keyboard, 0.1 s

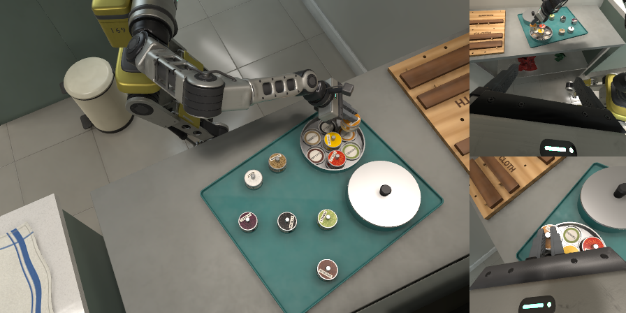R 241 1024 604, 70 71 -6, -9 0 -100, 11. L 29 795 1096, 16 58 -80, -99 13 -10, 110. Camera 1142, -8 90 43, 100 9 0

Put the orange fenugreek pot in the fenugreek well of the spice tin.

R> f4 x11
